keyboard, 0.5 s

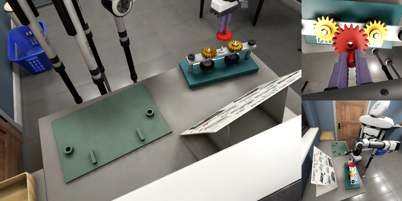R 224 540 726, 0 100 0, -86 0 -51, 12. Camera 1580, -8 80 59, 100 10 0

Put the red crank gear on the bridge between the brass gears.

> d1 f31 s1 e1 x12
